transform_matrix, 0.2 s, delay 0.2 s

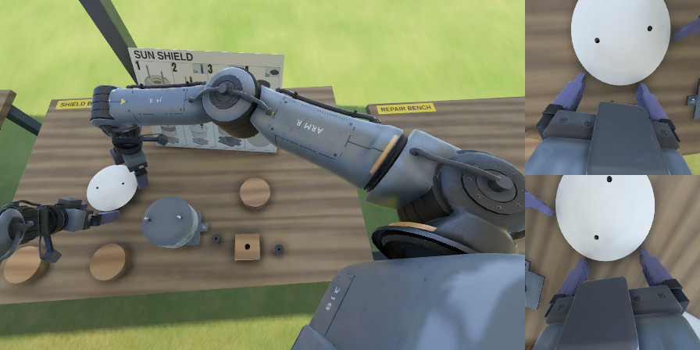R 682 -47 38, 11 34 -93, 95 -32 0, 94. L 676 105 38, 14 -33 -93, -92 -40 0, 94. Camera 193 -47 682, 22 -32 -92, -82 -58 0
right matrix: 0.295 0.949 0.112 0.682 0.884 -0.316 0.344 -0.047 0.362 -0.002 -0.932 0.038; gripper: 0.094
left matrix: 0.370 -0.918 0.142 0.676 -0.857 -0.396 -0.330 0.105 0.359 0.000 -0.933 0.038; gripper: 0.094

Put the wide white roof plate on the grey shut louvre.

right matrix: 0.295 0.949 0.114 0.685 0.884 -0.316 0.343 -0.037 0.362 0.000 -0.932 0.030
left matrix: 0.369 -0.918 0.143 0.680 -0.857 -0.396 -0.329 0.096 0.359 -0.001 -0.933 0.030
